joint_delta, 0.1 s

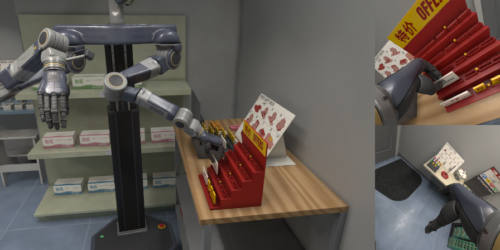R joints 43 81 -59 101 57 -97 44, 532 -193 414, 0 0 -100, 100 0 0, 96, tips 15 -12 123, 21 106 124, 4 106 125, -13 107 122, -28 104 102. L joints -56 70 128 108 -88 -24 41, 348 358 115, 0 13 -99, -10 -99 -13, 1, tips 15 -39 124, 24 -54 125, 6 -55 125, -10 -43 56, -22 -42 51. Torso joints 701. Base. Camera 1415 -47 700, -91 24 -35, 25 97 1

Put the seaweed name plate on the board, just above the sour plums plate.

L499499500491460494541499t502489496i499505498m500504498r500500500l501500500 B500500500
